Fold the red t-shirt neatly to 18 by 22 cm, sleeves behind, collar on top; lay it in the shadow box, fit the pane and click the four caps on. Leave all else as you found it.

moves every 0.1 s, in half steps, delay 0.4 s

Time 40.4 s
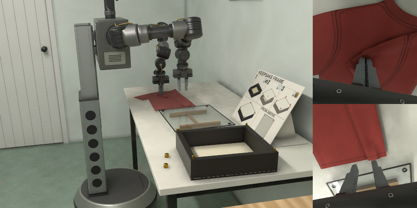C517 R539632749500600500598500518030e548535697 L505657818500600500598500518003e511553868

L476438495500500500521
L480432497
L485438499501500503506e504438491
L490450498
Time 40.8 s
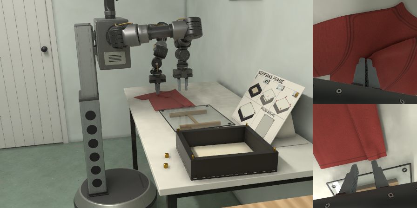C517 R539632749500600500598500518030e548535697 L500654817500600500598500518003e512551867

L494468498
L496484499500500500500
L500496500
hold
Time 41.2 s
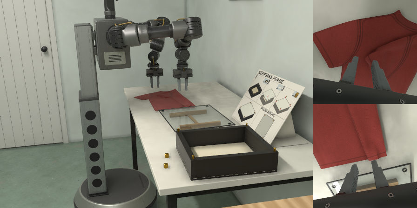C517 R539632749500600500598500518030e548535696 L496641817500600500598500518030e513538866

hold
L525502501500500500495
L550506504500500500489
L573516506
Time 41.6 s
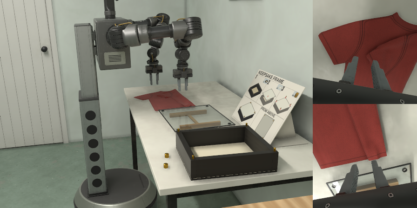C517 R539632749500600500598500518030e548535696 L496638816500600500598500518030e513537865

L578526508500500500491
L583536508e499522504
Re500496500 L576542507500500500497e503526499
Re500496500 L564550505e505534493
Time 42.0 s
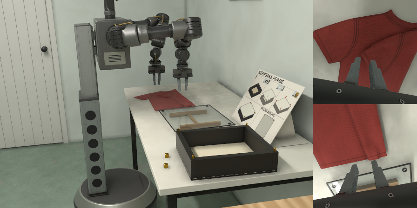C517 R539632749500600500598500518030e548535696 L503639817500600500598500518019e512537868

Re501494503 L552552505e505538491
L537560505e504546489
L526552505499500497500e501536496
L511536504
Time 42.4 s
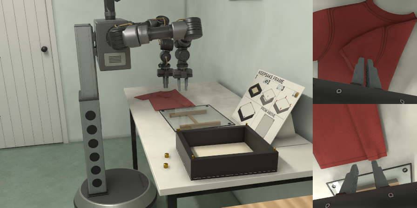C517 R539632749500600500598500518030e548536696 L517646818499600500598501518006e512541868

L504516501501500498504
L501498498501500498497
hold
L498500499500500500495
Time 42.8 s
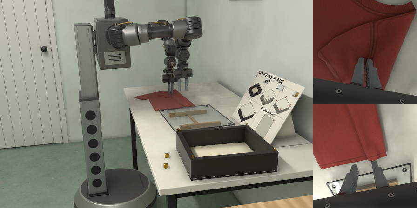C517 R539632749500600499598500518030e548536696 L524657819499600500598501517006e513550866

L500500500500500500506
hold
hold
hold
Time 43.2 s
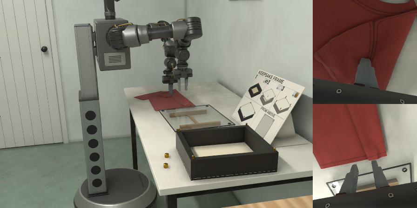C517 R539632749500600500598500518030e548535696 L524657819500600500598500517000e513550866

L500500500
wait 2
L500502500
hold
L500502500
hold
L500502500
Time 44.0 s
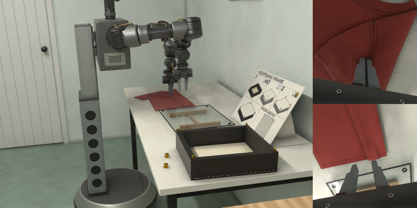C517 R539632749500600500598500518030e548535696 L524657819500600500598500517002e513550866

L502502501
L507502503
L512502502
L514502503
L514500503
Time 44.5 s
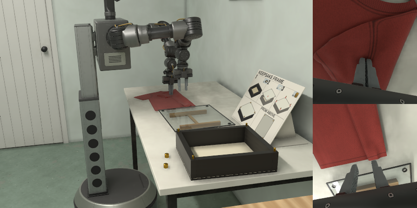C517 R539632749500600500598500518030e548535696 L524658819500600500598500517002e513550866

L514500503
L516500504
L516502504
L514502503
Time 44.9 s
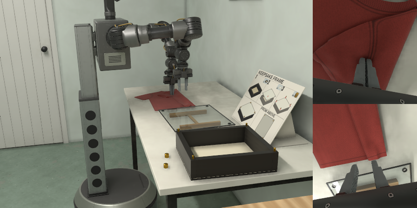C517 R539632749500600500598500518030e548535696 L526658820500600500598500517002e513550866

L514502503
L514500503
L515500506
L513502505
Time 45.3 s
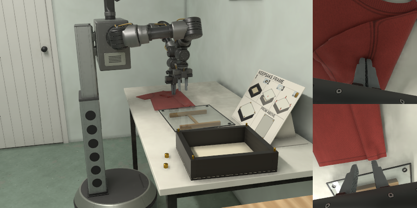C517 R539632749500600500598500518030e548535696 L529658820500600500598500517002e513550866

L516502504
L514500503
L514500503
L511502504
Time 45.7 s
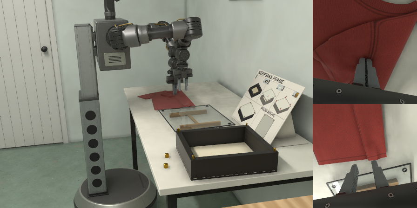C517 R539632749500600500598500518030e548535696 L532658821500600500598500517002e513550865

hold
hold
hold
R484500515504500501497
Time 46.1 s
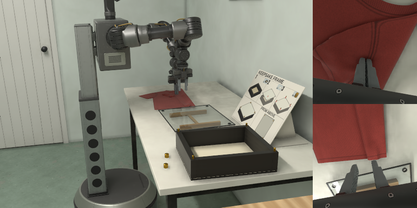C517 R539632749500600500598500518030e548535696 L534658822500600500598500517002e513550865

R467500530507500503496
R453502546510500502500
R446504552512500502496
R441508559514500503500
R437512564514500503496
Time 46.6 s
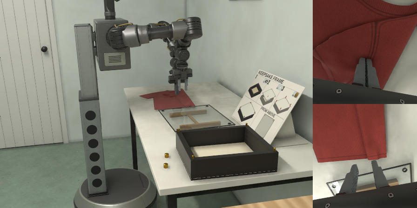C517 R538632751500600501598500518030e548536698 L534658822500600500598500517002e513550865

R434516571516500504500
R435518576516500502497
R435522580518500503500
R437524581518500503496e491542558
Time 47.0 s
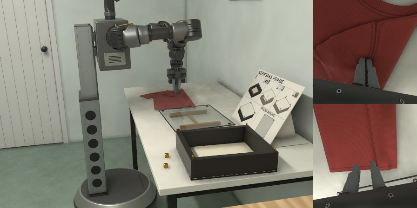C517 R527633761498600509598500518018e549540705 L534658822500600500598500517002e513550865

R440528580518500505500e487546557
R443528583519500505500e484550554
R447530583518500505500e483554549
R454530581516500502496e481548551
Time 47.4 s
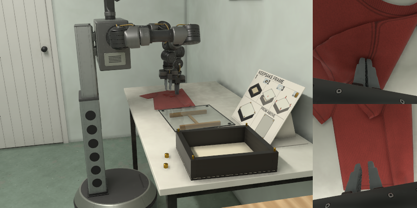C517 R516636774497598518598500518015e548546713 L534658822500600500598500517002e513550865

R457532580e475546561
R461536581506500500500e467542571
R466540573
R476544557
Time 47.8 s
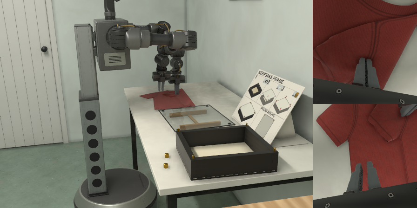C517 R504642792494595531598501518005e544557727 L534658822500600500598500517002e513550865

R485544533
R495540513
R499526502
R500512500
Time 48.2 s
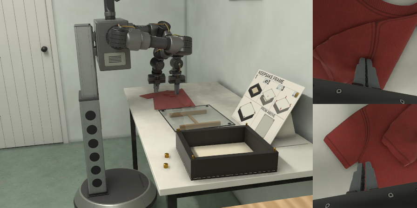C517 R497649805494594534598500518005e539563737 L534658822500600500598500517002e513550865

hold
hold
hold
hold
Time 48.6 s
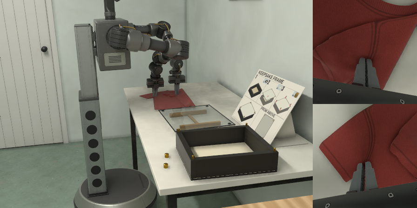C517 R495656809494594534598500518005e536570740 L534658822500600500598500517002e513550865

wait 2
R500502500
hold
R500502500
hold
R500502500
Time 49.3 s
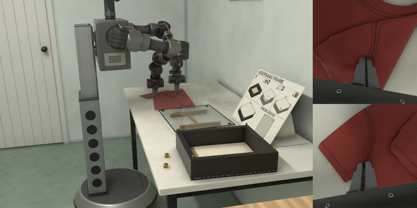C517 R495657809494594534598500518005e536570740 L534658822500600500598500517002e513550865

L504500500
R499502502 L508502501
R499502502500500500497 L513502501
L515502501
R500502500500500500505 L516500502
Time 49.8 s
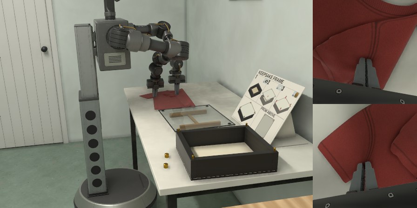C517 R495657809494594534598500518005e536570740 L534658822500600500598500517002e513550865

L516502502
R500502500 L515502501
L515502501
R500502500500500500497 L514500503
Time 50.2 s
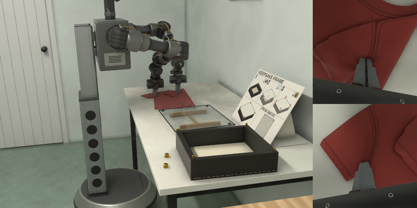C517 R495657810494594534598500518000e536571740 L537658822500600500598500517002e514550864

L516502504
R500502500500500500506 L515502501
L515502501
R500502500 L515500501
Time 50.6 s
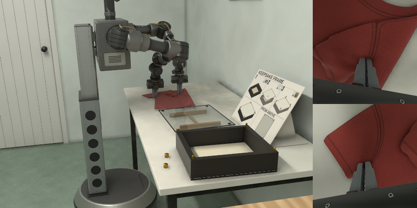C517 R495658810494594534598500518004e536571740 L539658823500600500598500517002e514550863

L516502502
L516502502
L514502503
L512502502
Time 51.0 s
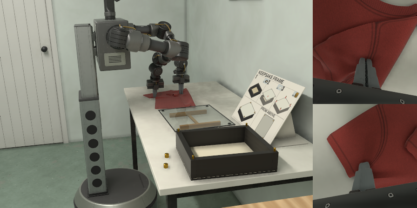C517 R495658810494594534598500518000e536571740 L542658823500600500598500517002e514551862

hold
hold
hold
hold
